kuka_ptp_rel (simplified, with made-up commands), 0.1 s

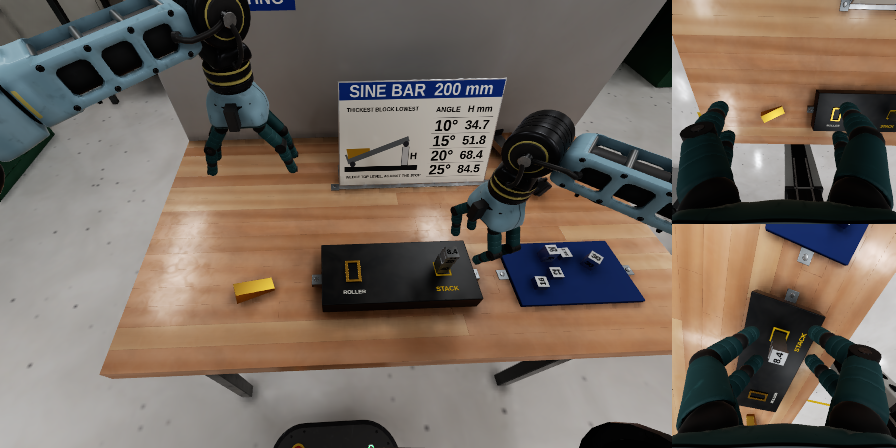R joints 71 67 -77 114 -99 89 27, 431 -278 1040, -1 0 -100, -95 -33 1, 50, tips 18 -33 131, 19 33 131, -19 33 131, -19 -33 131. L joints 98 28 -88 80 -84 97 -38, 532 116 1164, 0 0 -100, 0 -100 0, 112, tips 19 66 131, 19 -66 131, -19 -66 131, -19 66 131. Torso joints 823. Base. Camera 128 -5 1515, 60 -3 -80, -5 -100 0

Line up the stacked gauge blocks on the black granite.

R: PTP_REL {A1 -0.32, A2 1.74, A3 0.12, A4 -0.39, A5 0.06, A6 -0.97, A7 -8.64}
R: GRIP(50.0)
